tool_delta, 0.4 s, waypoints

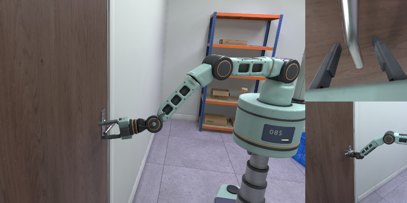R -199 401 870, -98 19 -1, 19 98 10, 56. Camera 1416, 2 28 96, 100 -6 0

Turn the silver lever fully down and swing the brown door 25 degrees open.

R500501500500500500444
